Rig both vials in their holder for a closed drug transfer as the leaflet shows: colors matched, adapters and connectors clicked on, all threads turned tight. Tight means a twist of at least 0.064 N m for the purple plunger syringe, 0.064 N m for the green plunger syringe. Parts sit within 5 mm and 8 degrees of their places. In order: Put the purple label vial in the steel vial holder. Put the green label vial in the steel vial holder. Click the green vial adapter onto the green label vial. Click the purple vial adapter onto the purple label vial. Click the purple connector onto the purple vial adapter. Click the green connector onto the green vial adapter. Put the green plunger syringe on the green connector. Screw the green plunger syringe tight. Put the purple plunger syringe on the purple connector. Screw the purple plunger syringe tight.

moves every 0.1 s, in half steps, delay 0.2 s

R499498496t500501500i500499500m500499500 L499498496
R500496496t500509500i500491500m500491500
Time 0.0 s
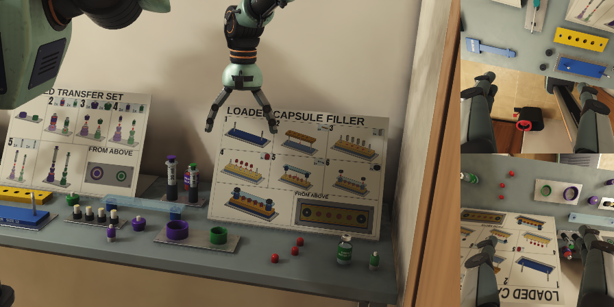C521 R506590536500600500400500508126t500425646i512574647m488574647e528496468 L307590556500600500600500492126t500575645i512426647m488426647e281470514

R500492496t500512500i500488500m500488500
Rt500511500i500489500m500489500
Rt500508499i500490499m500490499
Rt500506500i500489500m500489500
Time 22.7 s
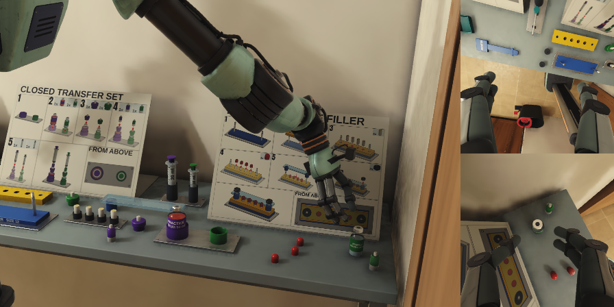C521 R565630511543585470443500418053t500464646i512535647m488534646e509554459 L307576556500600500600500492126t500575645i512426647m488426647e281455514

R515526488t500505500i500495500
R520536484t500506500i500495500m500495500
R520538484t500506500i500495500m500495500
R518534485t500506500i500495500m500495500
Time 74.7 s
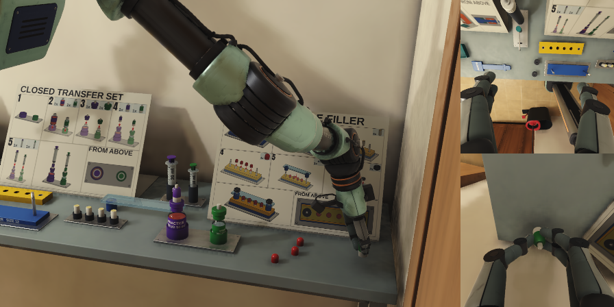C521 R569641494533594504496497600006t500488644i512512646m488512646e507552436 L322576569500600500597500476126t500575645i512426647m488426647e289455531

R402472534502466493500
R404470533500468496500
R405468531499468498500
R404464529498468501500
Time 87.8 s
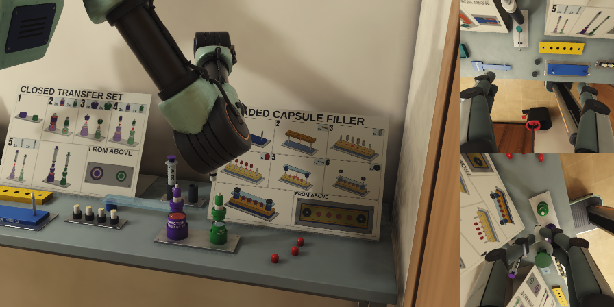C521 R491602520502600505450505413004t500490644i512511646m488511646e492566440 L322576569500600500597500476126t500575645i512426647m488426647e289455531

R504500488496480501500
hold
hold
hold
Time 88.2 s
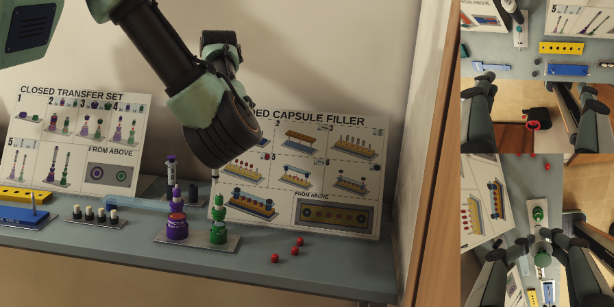C521 R492602517500600500472500404004t500490644i512511646m488510646e495563440 L322576569500600500597500476126t500575645i512426647m488426647e289455531

hold
hold
hold
R499498496
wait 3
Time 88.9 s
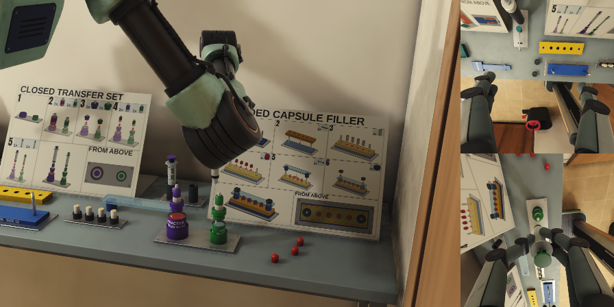C521 R492602517500600500471500404004t500490644i512511646m488510646e495564440 L322576569500600500597500476126t500575645i512426647m488426647e289455531

R508504497497500499500
R514510497494500500500
R514516497494500500500
R509518497496500501500
R505518496498500501500
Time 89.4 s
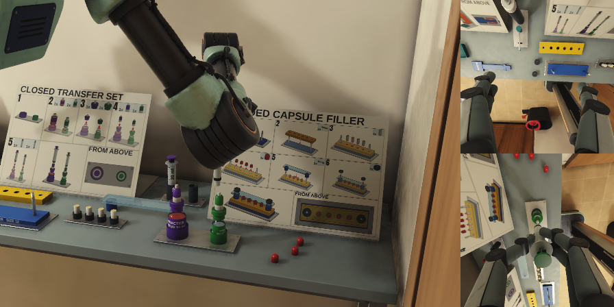C521 R494603517500600497471497404004t500490644i512511646m488510646e495564441 L322576569500600500597500476126t500575645i512426647m488426647e289455531

R501516497
R499514496
R499512496
R499508496500510500500
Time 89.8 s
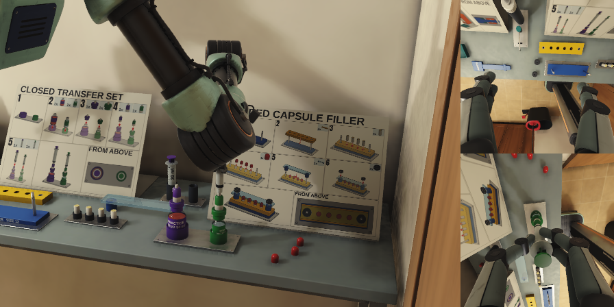C521 R495607517499600495471495404004t500490644i512511646m488510646e493565441 L322576569500600500597500476126t500575645i512426647m488426647e289455531

R500506496500524500500
R503506497500544500500
R503506497500560500500
R502506495500578500500
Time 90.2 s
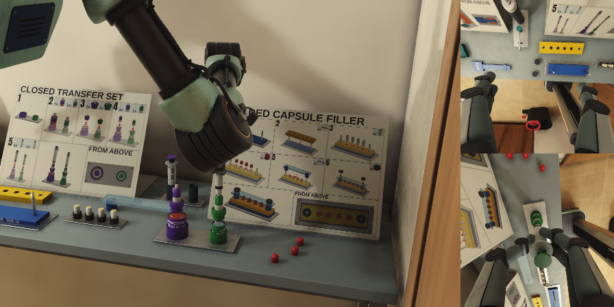C521 R494608517499600496461496408003t500490644i512511646m488510645e492565441 L321576569500600500597500476126t500575645i512426647m488426647e290455531

R502508495500592500500
R504508492501604502500
R504506492501612502500
R502506493501614502500
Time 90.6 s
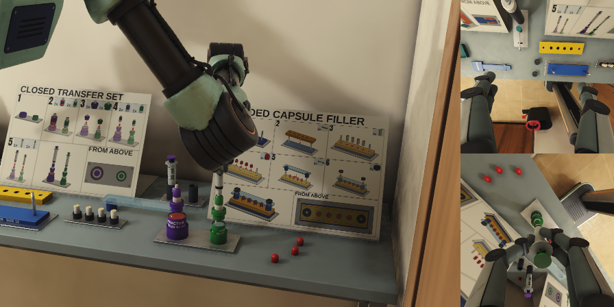C521 R495608517497600497418496443003t500490644i512511646m488510645e494564440 L322576569500600500597500476126t500575645i512426647m488426647e290455531

R502508493498614501500
R499506492498616501500
R499506492500618500500
R497506492501616502500
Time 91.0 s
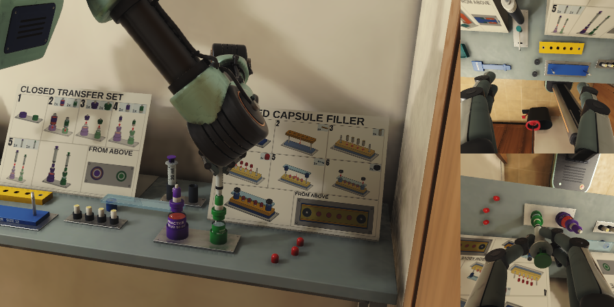C521 R495608516496600500402496518003t500490644i512511646m488510645e498561437 L322576569500600500597500476126t500575645i512426647m488426647e290455531

R497506492501616502500
R498506494500616500500
R498506494500614500500
R496506495500616500500
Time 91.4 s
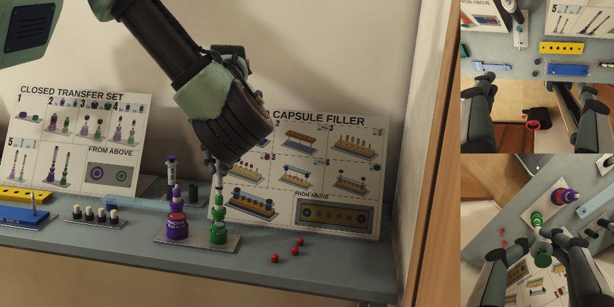C521 R495608515497600504445495584003t500490644i512511646m488510645e499559434 L322576569500600500597500476126t500575645i512426647m488426647e290455531

R496506495500616500500
R497506497500616500500
R497506497501614502500
R496506500501616502500
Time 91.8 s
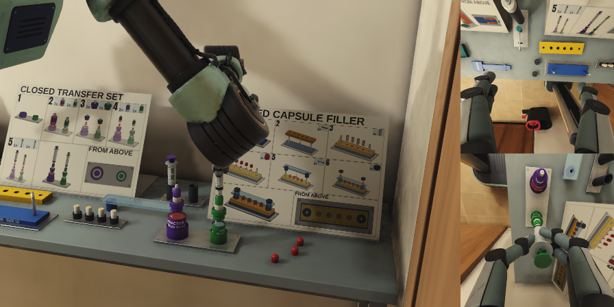C521 R494608515501600504523495597003t500490644i512511646m488510645e498560433 L322576569500600500597500476126t500575645i512426647m488426647e290455531

R497506499500616500500
R498506501500618500500
R498506501500616500500
R500506500500616500500
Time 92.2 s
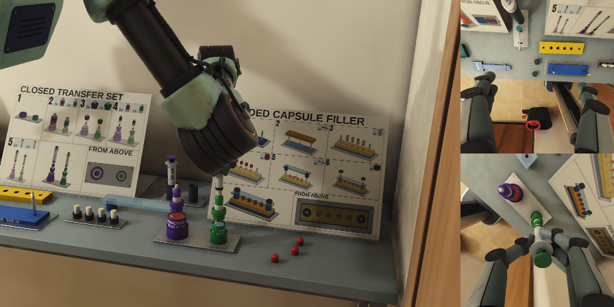C521 R494608515504600503586495551003t500490644i512511646m488510645e494563435 L322576569500600500597500476126t500575645i512426647m488426647e290455531

R500506500500616500500
R503508501500616500500
R503506501500616500500
R502506499501608502500
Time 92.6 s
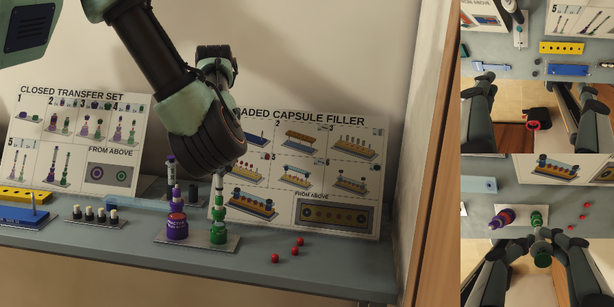C521 R493609516505600500596495474003t500490644i512511646m488510645e490566438 L322576569500600500597500476126t500575645i512426647m488426647e290455531

R502506499501596502500
R504506499498584501500
R503506497498566501500
R501506497500550500500
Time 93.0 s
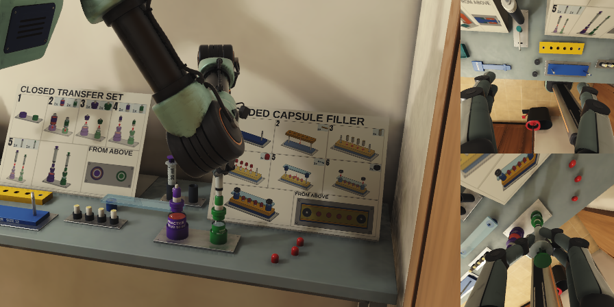C521 R494609517503600497555496417003t500490644i512511646m488510645e489567440 L322576569500600500597500476126t500575645i512426647m488426647e290455531

R501506497500532500500
R500506496500518500500
hold
hold
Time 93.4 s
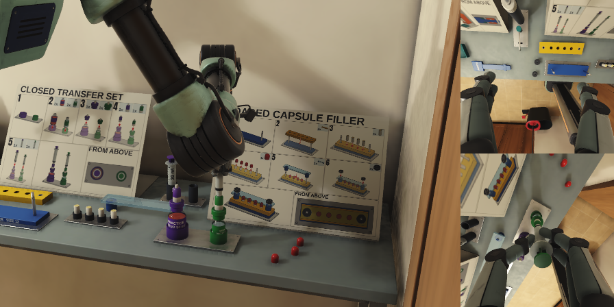C521 R494609517502600496527496404003t500490644i512511646m488510645e489568441 L322576569500600500597500476126t500575645i512426647m488426647e290455531

hold
Rt500509496i500491496m500493497
R501504497t500499500i500499500m500499500
R501502497498498501500t500498500i500501500m500501500
R500502496499492503500t500498500i500503500m500503500
R500502496501476502500t500497500i500504500m500504500
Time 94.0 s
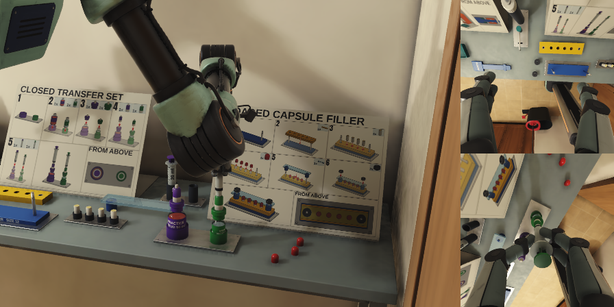C521 R494609517502600496525496403005t500489645i512512646m488511646e489568441 L322576569500600500597500476126t500575645i512426647m488426647e290455531

R500500496500454500500t500494500i500506500m500507500
R499498496500426500500t500493501i500506501m500507501
R496496495500404500500t500495501i500504501m500504501
R496496495502394499500m500502501
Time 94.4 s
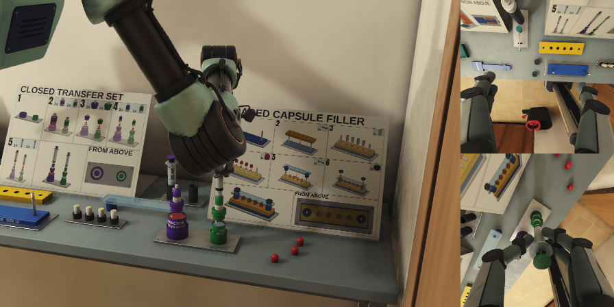C521 R494609517502600496541495409013t500485645i512516646m488515646e489567441 L322576569500600500597500476126t500575645i512426647m488426647e289455531

R498496494502394499500
R500498494500392500500
R500498494500392500500
R500496496500408500500
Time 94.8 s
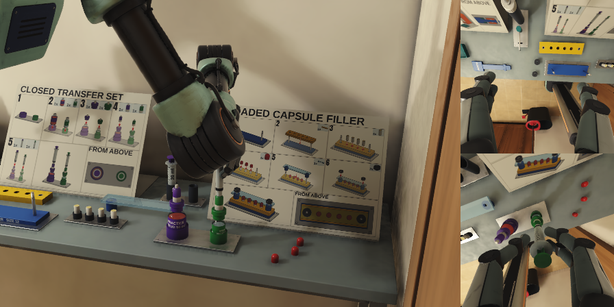C521 R493609516505600499590495458022t500480646i512519647m488519647e490567439 L322576569500600500597500476126t500575645i512426647m488426647e289455531

R500496496500430500500
R500498496500458500500
hold
hold
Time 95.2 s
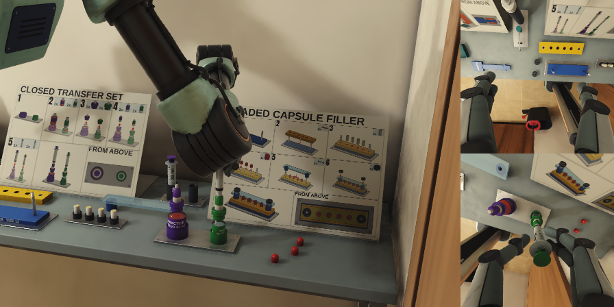C521 R494608516505600502597495522022t500480646i512519647m488519647e492565436 L322576569500600500597500476126t500575645i512426647m488426647e289455531

hold
Rt500505500i500494500m500495500
hold
Rt500505500i500494500m500495500
Rt500505500i500494500m500495500
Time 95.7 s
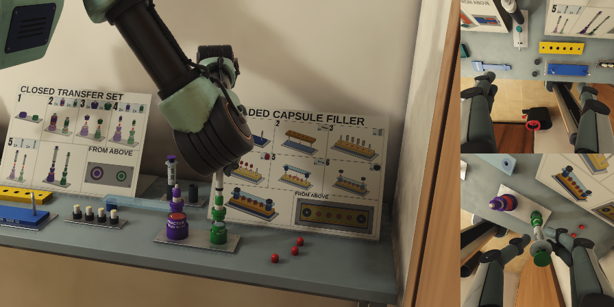C521 R494608515504600502596495529018t500482646i512517647m488517647e492565436 L322576569500600500597500476126t500575645i512426647m488426647e289455531

Rt500505500i500494500m500495500
Rt500505500i500497500m500495500
Rt500502499i500497499m500499499
Rt500514493i500488494m500490495
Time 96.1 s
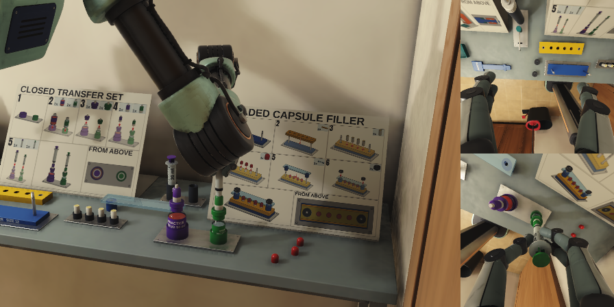C521 R494608515504600502596495528008t500487646i512512648m488512647e492565436 L322576569500600500597500476126t500575645i512426647m488426647e289455531

Rt500526485i500478489m500480490
Rt500534477i500471484m500474486
R499502498
R499510496t500530481i500473486m500478489
R498516494t500524486i500477489m500482492
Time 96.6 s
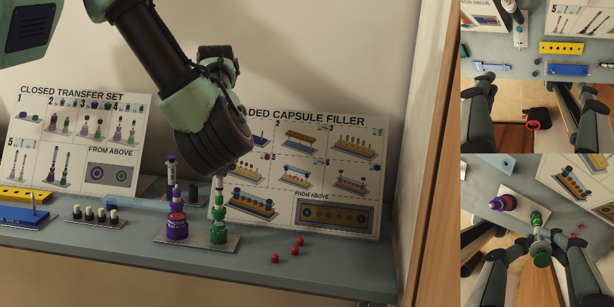C521 R494609515504600502596495528003t500489645i512511647m488509645e492565436 L322576569500600500597500476126t500575645i512426647m488426647e289455531

R497522492t500525485i500476488m500482491
R498524494498506501500t500528482i500474486m500479489
R500524494499518503500t500531480i500472485m500476487
R502524495497532503500
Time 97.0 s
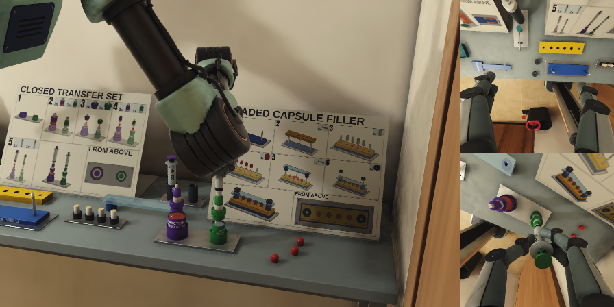C521 R493609515505600503596494529002t500490644i512511646m488509645e491565436 L321576569500600500597500476126t500575645i512426647m488426647e290455531

R502524495497544503500
R500522496497548503500
R500522496499550503500
R500522496499552503500
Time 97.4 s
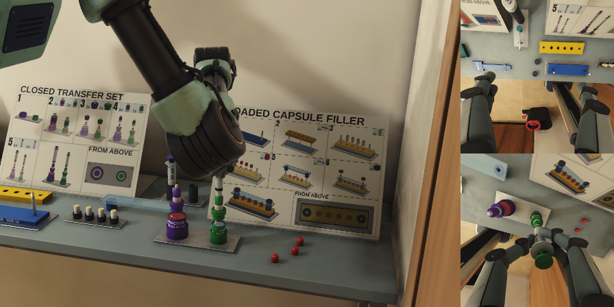C521 R493609516506600502599494509002t500491644i512511646m488509645e490567437 L321576569500600500597500476126t500575645i512426647m488426647e290455532

R502522495498552505500
R502522495498554505500
R500522496499552503500
R500522496499546503500
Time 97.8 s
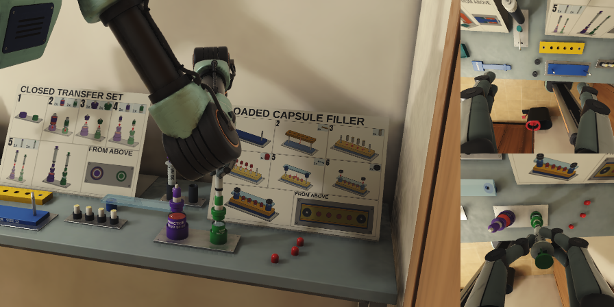C521 R493609516506600500597494475002t500491644i512511646m488509645e488568438 L321576569500600500597500476126t500575645i512426647m488426647e290455532

R500522496500536504500
R502522495498524505500
hold
hold
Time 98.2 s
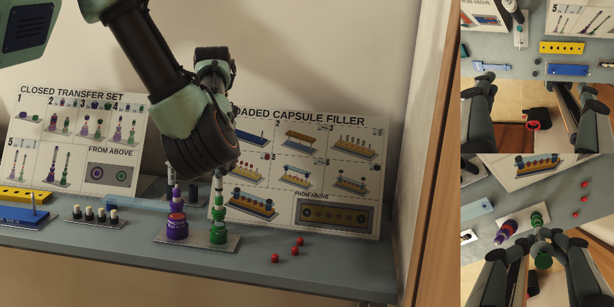C521 R493610516506600499584495447002t500491644i512511646m488509645e488568439 L321576569500600500597500476126t500575645i512426647m488426647e290455532

R500514496499502503500t500524486i500478490m500481491
R501508497t500509496i500492497m500493497
R503506497t500499500i500501500m500501500
R503504497t500498500i500502500m500502500
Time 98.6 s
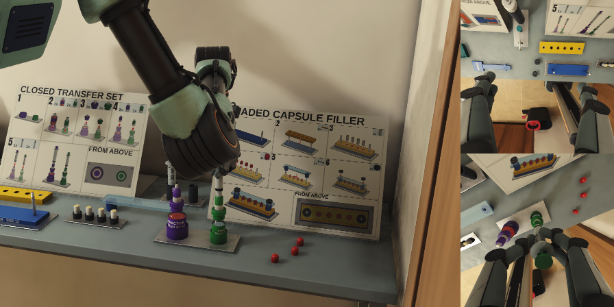C521 R493609516505600498582495443002t500491644i512511646m488509645e488568440 L321576569500600500597500476126t500575645i512426647m488426647e290455532

Rt500497500i500503500m500503500
Rt500497500i500504500m500504500
Rt500490501i500509500m500510501
Rt500490501i500509500m500512501
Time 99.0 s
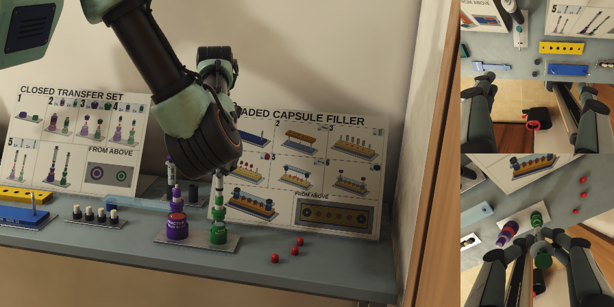C521 R493610516504600498582495442008t500487644i512514646m488511645e488568440 L322576569500600500597500476126t500575645i512426647m488426647e290455531

Rt500493501i500505500m500507501
R499498498502496499500t500494500i500505500m500506500
R501500502504482499500t500488500i500511500m500512500
R504500505507468495500t500485500i500514500m500514500
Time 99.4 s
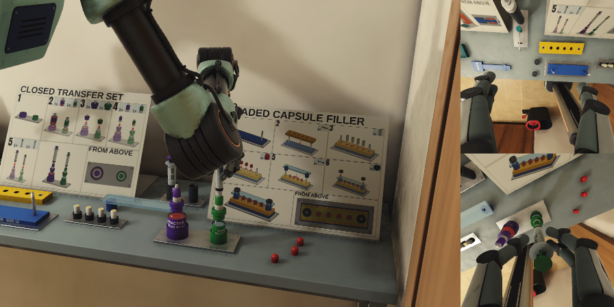C521 R493610516504600498581495442027t500478645i512522646m488522646e488568440 L322576569500600500597500476126t500575645i512426647m488426647e289455531

R506500500514454491500
R508498497519444487500
R506498500521438482500
R503496509520438480500
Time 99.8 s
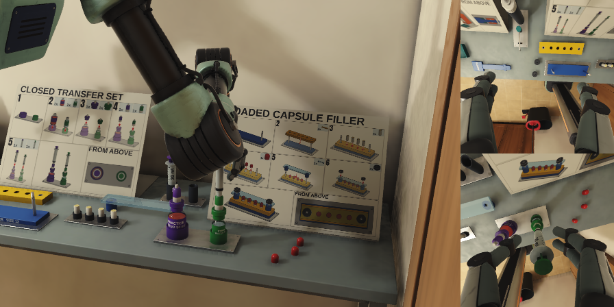C521 R494610517507600504591495460053t500464645i512534646m488534646e489567437 L322576569500600500597500476126t500575645i512426647m488426647e289455531

R502496518517438477500
R501496532513438476500
R501498542508436476500
R502498551502436476500
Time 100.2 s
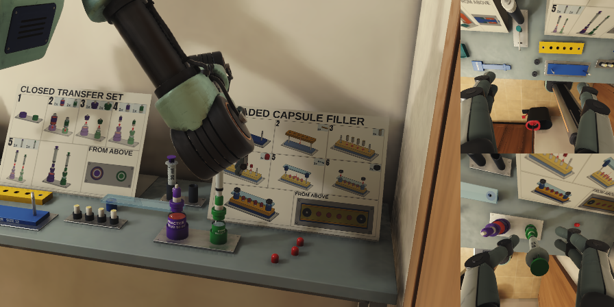C521 R496610520515596522599484502057t500462645i512536646m488536646e491563428 L322576569500600500597500476126t500575645i512426647m488426647e289455531

R500496553498438477500
R500496551494444479500
R502496540494458485500
R501498527497472491500
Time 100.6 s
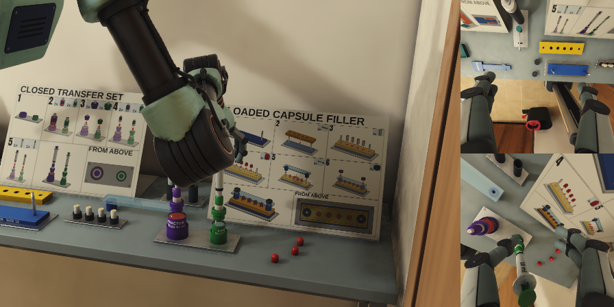C521 R496609530518593533584468543057t500462645i512536646m488536646e484569433 L322576569500600500597500476126t500575645i512426647m488426647e290455531

R502498512498486494500
hold
R500498496500500500500
hold
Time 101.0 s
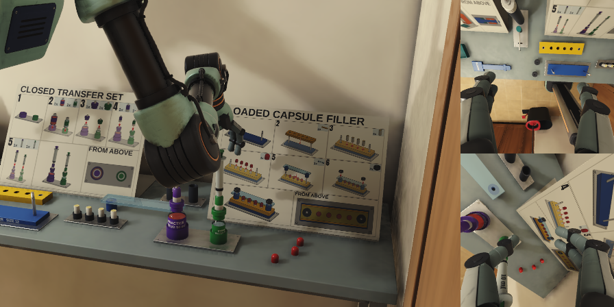C521 R496609537518592534570464562057t500462645i512536646m488536646e480572439 L322576569500600500597500476126t500575645i512426647m488426647e289455531

hold
B500502500
B498512500
B494527501
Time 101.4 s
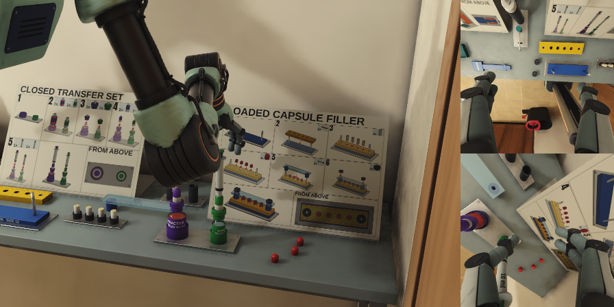C521 R496609537518592534570464562057t500462645i512536646m488536646e480572439 L322576569500600500597500476126t500575645i512426647m488426647e289455531

B491542501
R482492498 B489552502
B489557502
B488557502
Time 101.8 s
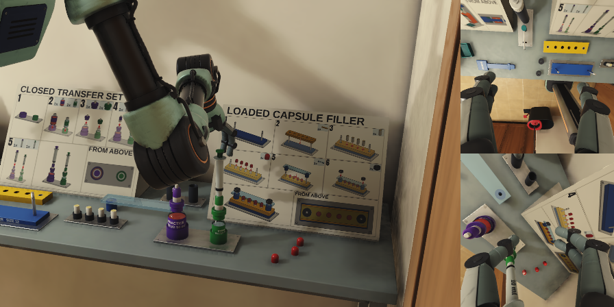C521 R489610537518593534570464562057t500462645i512536646m488536646e471572440 L314576569499600500597501476126t500575645i512426647m488426647e279456531

B490549501
B492537501
B496521501
hold
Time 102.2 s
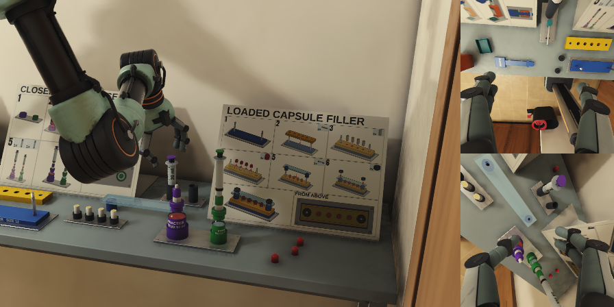C521 R461608539519592534569463562057t500462645i512536646m488536646e447572441 L286577570501600500597499477126t500575645i512426647m488426647e256455532

hold
hold
hold
hold
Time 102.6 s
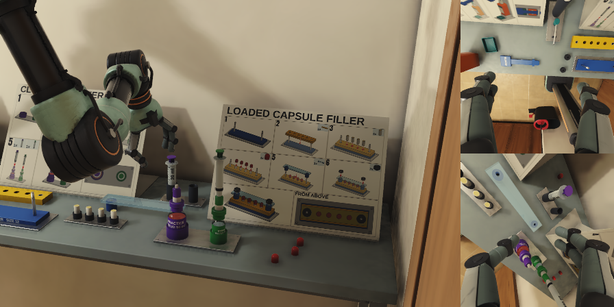C521 R457609539518592534569464562057t500462645i512536646m488536646e442572442 L282576570500600500597500477126t500575645i512426647m488426647e252455532

hold
hold
hold
hold
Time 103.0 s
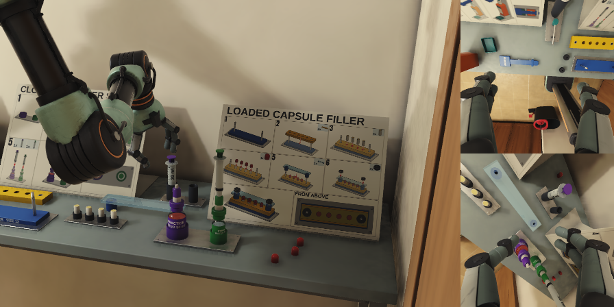C521 R457609539518592534569464562057t500462645i512536646m488536646e442572441 L283576570500600500597500477126t500575645i512426647m488426647e251455532

hold
R502498512497488497500
R499496526493474492500
R500496545488460490500
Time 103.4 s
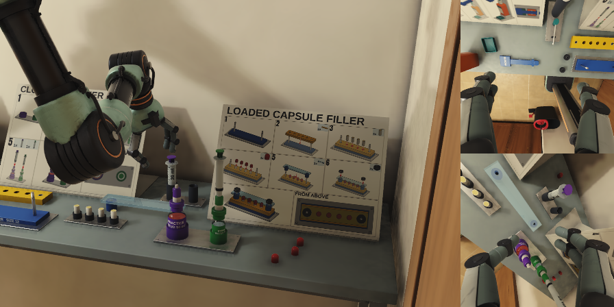C521 R457609539518592534569464562057t500462645i512536646m488536646e442572442 L283576570500600500597500477126t500575645i512426647m488426647e251455532

R502498557484448487500
R506500564481442488500
R509502565478440491500
R510502562475438494500
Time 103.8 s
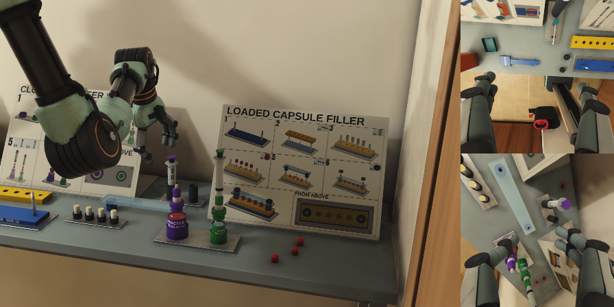C521 R458609547516594531548465580057t500462645i512536646m488536646e438575453 L282576570500600500597500477126t500575645i512426647m488426647e251455532

R511504560473438497500
R512508555472440500500
R512514551473440501500
R514528544476442505500
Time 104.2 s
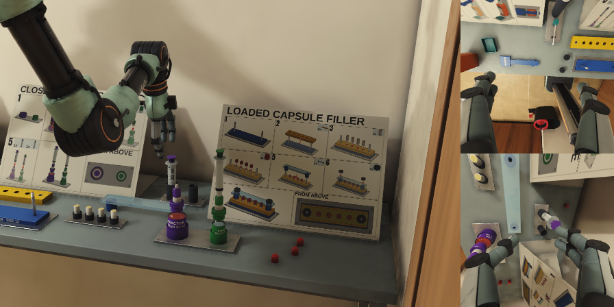C521 R460610560509598519508480598057t500462645i512536646m488536646e436572474 L283576570500600500597500477126t500575645i512426647m488426647e251455532

R514538538479446506500
R512542526485460506500
R505538513492474503500
R503522503498488501500
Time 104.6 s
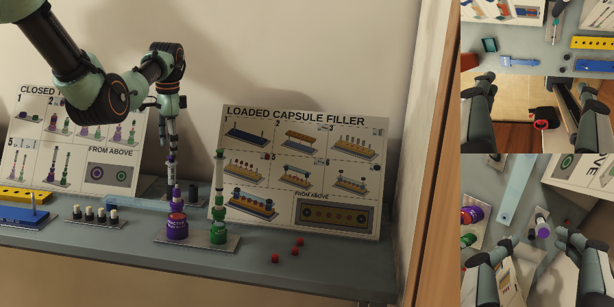C521 R462616570501600503468497595057t500462645i512536646m488536646e436564492 L282576570500600500597500477126t500575645i512426647m488426647e250455532

R501506497
hold
hold
R501516497t500504500i500496500m500496500
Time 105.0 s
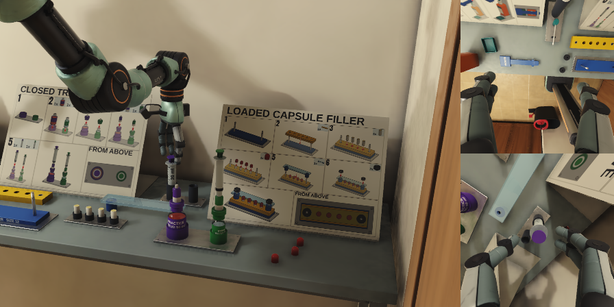C521 R463621572500600500457500590057t500462645i512536646m488536646e436561497 L283576570500600500597500477126t500575645i512426647m488426647e250455532

R499536498t500512500i500488500m500488500
R497548497501500497500
R497546497t500512500i500488500m500489500
R498544494t500512500i500488500m500489500
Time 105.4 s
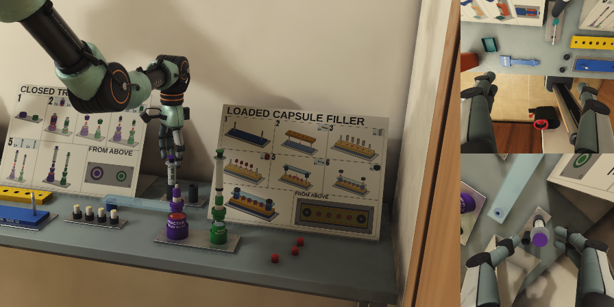C521 R463625572500600500457500590049t500466645i512533646m488532646e435561497 L283576570500600500597500477126t500575645i512426647m488426647e250455532

R500536496t500511500i500488500m500489500
R501528497t500502500i500499500m500499500
R499518498t500506498i500495499m500495499
R499508498t500514494i500489496m500490496
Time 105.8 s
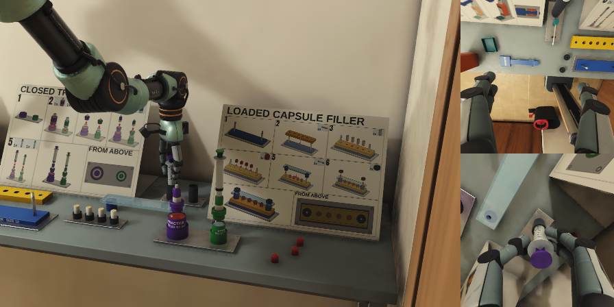C521 R462634572501600500457500590019t500481645i512518647m488519646e434561498 L283576570500600500597500477126t500575645i512426647m488426647e250455532

Rt500521491i500483494m500483494
R501498497t500519491i500484493m500484494
hold
R500500496
